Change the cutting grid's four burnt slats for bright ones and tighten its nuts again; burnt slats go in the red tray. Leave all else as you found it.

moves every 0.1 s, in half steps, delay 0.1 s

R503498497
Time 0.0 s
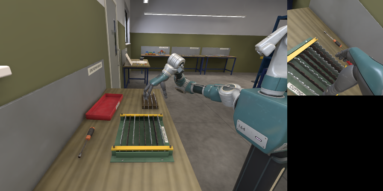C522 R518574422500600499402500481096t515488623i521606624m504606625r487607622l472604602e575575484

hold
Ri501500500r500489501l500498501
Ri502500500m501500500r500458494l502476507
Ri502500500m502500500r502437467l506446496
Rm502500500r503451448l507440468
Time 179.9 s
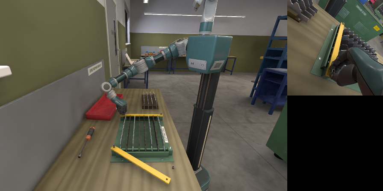C522 R463624464501600499600500508000t516538624i523554625m506552625r490540559l479540553e496544504

R504496501504424501500r500501498l500501498
R504494501502454501500
R504492499
Rt500508497i499496498m499497498r500501499l500501500
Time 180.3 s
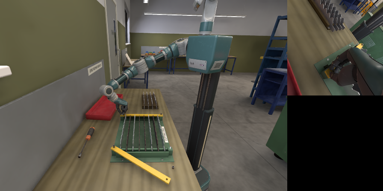C522 R464623463500600499586500551000t516538624i523554625m506552625r490541557l478541551e496543501

R502498501l500501500
Rt499507498m500496498r499502499
hold
hold
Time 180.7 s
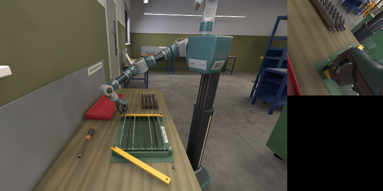C522 R463623464500600500586500551000t515538624i524554625m506553625r490543556l478542551e496543501

hold
R504498501
hold
R504498501
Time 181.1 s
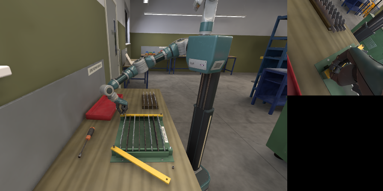C522 R464623464500600500586500551001t515538624i524554625m506553625r490543556l478542551e496543501

hold
hold
R502486508500516500500e495490510
R503476518500536500500e493488531
R503480530500560500500t500509497i499496499e497496553
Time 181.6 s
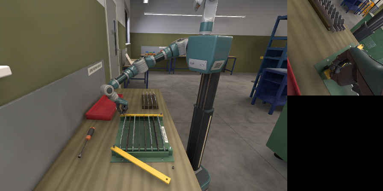C522 R463621465500600500592500540001t515538624i524554625m506553625r490543556l478542551e495541505

R504494541500578500500e505506572
R503498545498588501500m499495498e507508588
R502498543498590501500t500510497i499494498m499494497
R504498543498590501500t500511496
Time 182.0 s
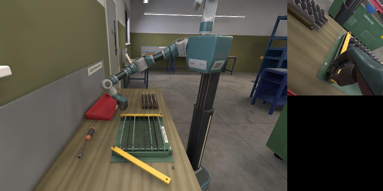C522 R463620474500600500599500487000t515538624i524554625m506553625r490543556l478542551e496543524

R504500543498590501500
R502506543498590501500t500512496i498494498m500494497
R503518539498584501500e537494589
R504546526498558501500
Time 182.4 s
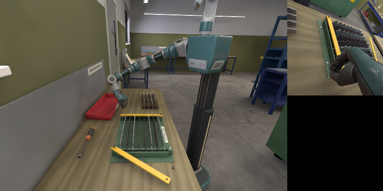C522 R463621483500600500569500428000t515539624i524554625m506552625r490543556l478542551e504542546

R503570512501530502500
R502566501501512502500t500509497
R502546499t500508498m500495498
R504522501t500507498i499495498
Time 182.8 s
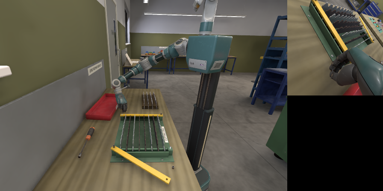C522 R463633485500600500552500415000t515539624i524554626m506552625r490543556l478542551e506548545

Rm500496498
R504498501
hold
hold
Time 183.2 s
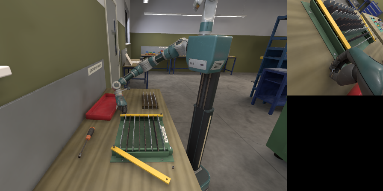C522 R463635485500600500552500415000t515538624i524554625m506552625r490543556l478542551e507548544

hold
hold
R501498498
hold
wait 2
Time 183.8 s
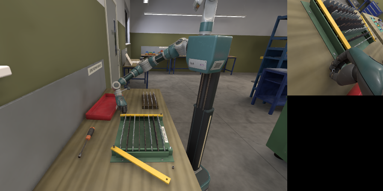C522 R463635485500600500553500415000t515538624i524554625m506552625r490543556l478542551e506548544

hold
R504502499
R504504499
R502506499
R502506501
R504506501
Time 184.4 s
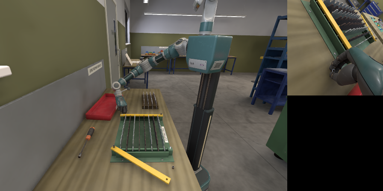C522 R463636485500600500552500415000t515538624i524554625m506552625r490543556l478542551e507549543

R504498499t500510496i499495498m500495497
hold
Rt500511496
Rt500510497i498494498m499494498
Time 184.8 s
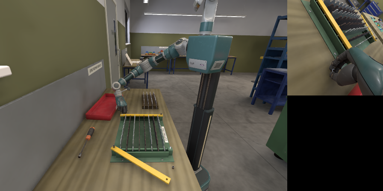C522 R463636485500600500552500415000t515538624i524554625m507552625r490543556l478542551e507549543

hold
hold
Rt500506498i499497499m500497498
Rt500501500i501500500m501500500
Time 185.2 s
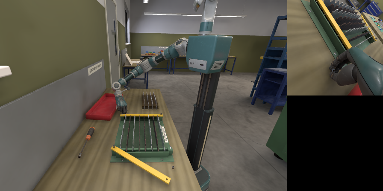C522 R463636485500600500553500415000t515538624i524554625m506552625r490543556l478542551e507549543

Rt500499500i500501500m500501500
Rt500499500i500502500m500502500
Rt500498500i500503500m500502500
Rt500498500i500503500m500503500
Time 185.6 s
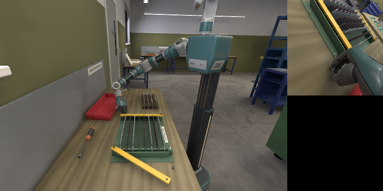C522 R463636485500600500552500415004t515536624i524556625m506554625r490543556l478542551e507549543

Rt500492500i500510500m500512500r500499502l500499501
R504494499t500487500i501517500m500516500r500498506l501498505
R504478499t500488500i500519499m500515500r500499504l500499503
R502458501i499509500m500508500r501497504l501499505
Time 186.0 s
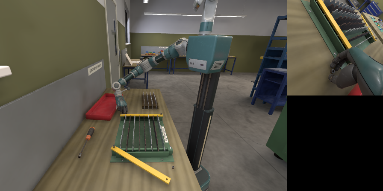C522 R463635485500600500553500415031t515524624i525572625m506570625r490541560l478540554e507548544

R502444501i499501500r501498504l500500503
R502436499i499497501l500500502
R502430493500502500500r500500502l500500502
R502430485500510500500i500499500r499501502l501499502
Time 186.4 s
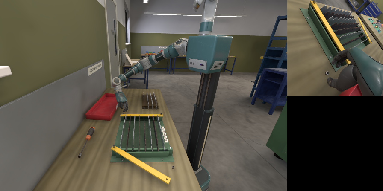C522 R463621485500600500552500415036t515521624i524573626m506572625r491539564l478540558e507542550

R504450449500536500500l501499502
R503474413500562500500e499492504
R505494405498568501500r500500501e494498493
R505504417498558501500
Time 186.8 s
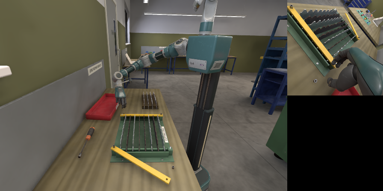C522 R463614473500600501523501403036t515521624i524572625m506573625r490540566l479539559e506539552

R506518450498534501500
R505526482498514501500
R504520499
hold
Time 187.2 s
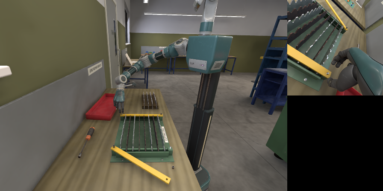C522 R464619464501600500501500400036t515521624i524572625m506573625r490540566l479539560e506542550

hold
hold
Re506512498
R503500497e513528496
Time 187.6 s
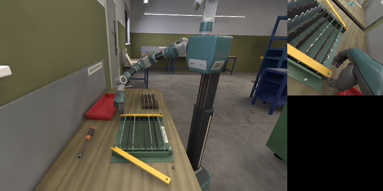C522 R464619464500600500502500400036t515521624i524572625m506573625r490540566l479539560e506543550

Re521542494
R504500499500498500500e525548493
R504500499e526548490
R505498496e527550486
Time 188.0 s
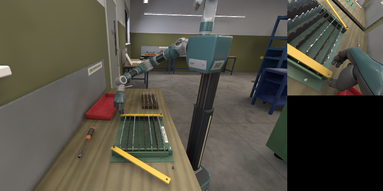C522 R463619464500600500502500400036t515521624i524572625m506573625r490540566l479539560e511552548

Re528550483
Re531552478
R503500497e531552472
Re532552466
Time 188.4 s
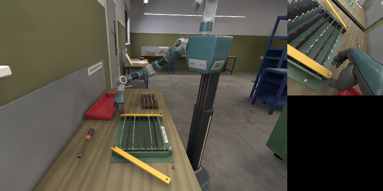C522 R464619464500600500502500400036t515521624i524572625m506573625r490540566l479539560e518563544

R503498497e532550461
R505498496e531548455
Re531544451
R503498497500498500500e530542445
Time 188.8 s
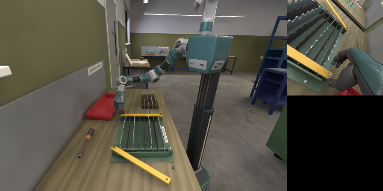C522 R464619464500600500501500400036t515521624i524572625m506573625r490540566l479539560e526574535

Re528538440
R503498497e527534436
R503498497e522526441
Re511512466
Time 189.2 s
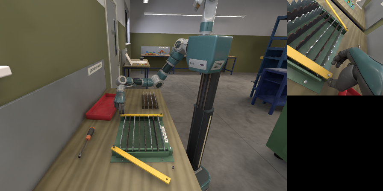C522 R464619464501600499502499400036t515521624i524572625m506573625r490540566l479539560e532581522

hold
hold
hold
hold
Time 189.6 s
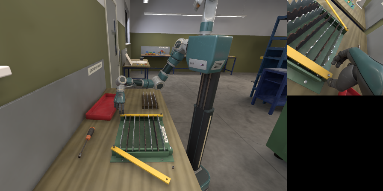C522 R463619464500600500502500400036t515521624i524572625m506573625r490540566l479539560e532581521

R501512502
R498524507501500502500
R498530507
R499528504
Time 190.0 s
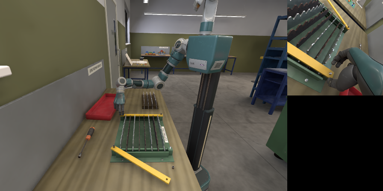C522 R463624465500600500502500400036t515521624i524572625m506573625r490540566l479539560e532582521

R502526501
R504520499
R504510499
hold
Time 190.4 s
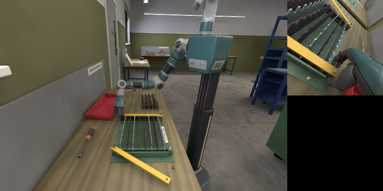C522 R463628465500600500502500400036t515521624i524572625m506573625r490540566l479539560e533582520

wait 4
R501498502
hold
R502498499
hold
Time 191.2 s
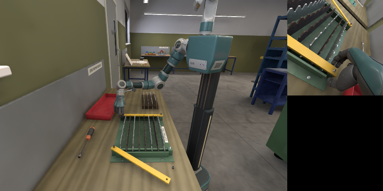C522 R462628466500600500502500400036t515521624i524572625m506573625r490540566l479539560e533582521

hold
Rt500505500i500495500m500495500
hold
Rt500505500i500495500m500495500
Rt500504500i500495500m500495500
Rt500504500i500495500m500495500
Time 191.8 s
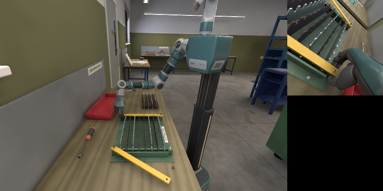C522 R462628465500600500502500400025t515526624i524567625m506567625r490540566l479539560e533582521

Rt500504500i500499500m500498500
Rt499500500i500499500
Rt501511497i499494498m500494498r500501499l500500499
Rt502522492i498488496m500488495r500500497l500500497
Rt503530488i498484495m499484493
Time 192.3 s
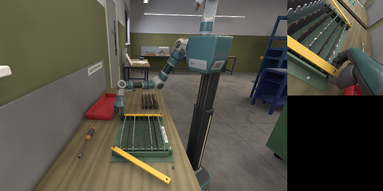C522 R462628465500600500502500400019t515530624i524564625m507564625r490540565l479539558e533582521

Ri498484495r500500497l501501497
Ri498484495m499484493r500500497
R504492501501502502500r500500497l501501498
R506482500500500506500r500500497l500500498
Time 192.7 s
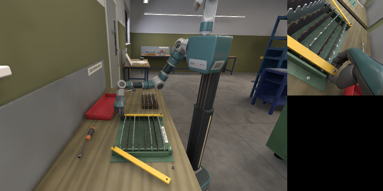C522 R463628465499600500501500400018t515531624i524564625m506564625r490540561l479540555e533582521

R506472500500500508500
R507470502501500510500r500501497l500500498
R506476519500508508500
R505486546499518502500
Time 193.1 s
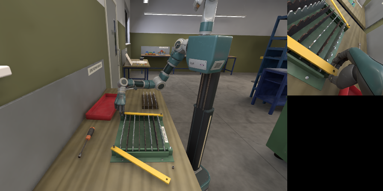C522 R463622467493600500499500400018t515530624i524564625m507564625r490541558l479540553e536583524

R509498572499528498500m499485493r500501499l500501498e539510534
R515504587499536498500
R523508593499538496500
R530510593499538496500r499501499
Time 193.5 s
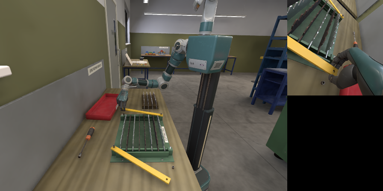C522 R466623488495600501471500404018t515530624i524564625m507563625r490542557l478541551e547585533

R534514588498538494500
R538516580498536492500e565506522
R534520565498528492500
R522526539495518491500
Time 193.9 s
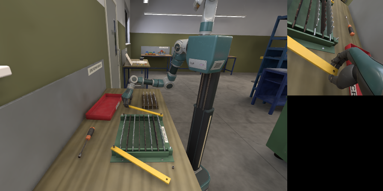C522 R473627504500600500450500413018t515530624i524564625m507563625r490542556l478541551e561586538

R511522517495508491500
R506510505
hold
hold
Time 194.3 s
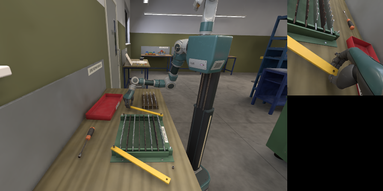C522 R474630506504600498447500415018t515530624i524564625m507563625r490542556l478541551e562586539

hold
hold
R502502499499500498500
R502504499
hold
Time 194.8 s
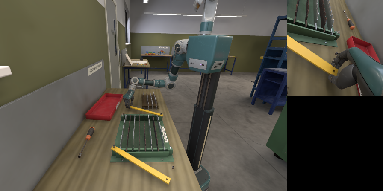C522 R474631506504600498447500415018t515530624i524563625m507563625r490542556l478541551e561586539

R504502499
Rt504529488m499486494r500501500
hold
R502498499
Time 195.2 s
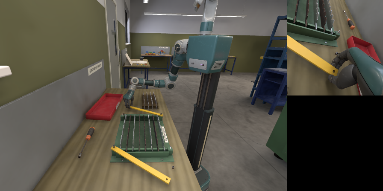C522 R474631506504600497447500415018t516530624i524563625m507563625r490543556l478541551e561586539

hold
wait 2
Rt503526490i498487495m499488495
R504502499500502500500t501511497i499495498m500495498
Rt500499500i500501500m500501500
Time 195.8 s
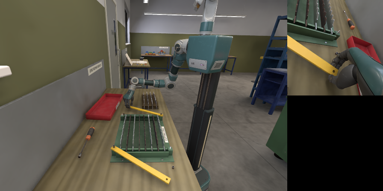C522 R474631506505600497447500415018t516530624i524563625m507563625r490543556l478541551e561587539

R504500499500500500500
Rt500499499i500502500m500502500
R502496499t500499500i500502500m500502500
R502476499501500502500t500496500i500505500m500505500
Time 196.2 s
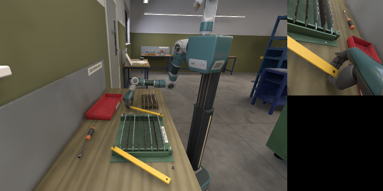C522 R474631506505600497447500415024t515527624i524566625m507565625r490543556l478541551e562587539

R501454498501500504500t500493500i500507500m500507500r500498504l501498503
R504440499503500503500t500495500r500499504l501498505
R505432494503502503500t500498500r500497504l500499504
R514430477504512505500r500499505l500500502
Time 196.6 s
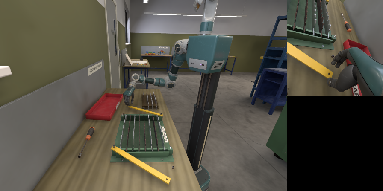C522 R474617505502600499445500416036t515521624i524572625m507572625r490540561l478540555e561585541

R529438452504524505500r500499505l500500502e526514469
R548462417502540501500r500501503
R560486393500552500500r500500502l500500502e561522440
R564498385500558500500e558512462
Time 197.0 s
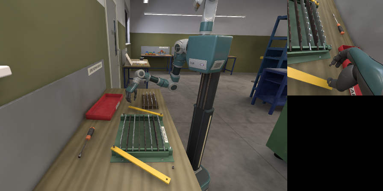C522 R483611490500600501425501434036t515521624i524572625m507572625r490540565l478539557e571590531

R564500387500558500500l501500502e541508471
R565502389500560500500e527508463
R563500389501558502500e511508453
R555498398501552502500e494508452
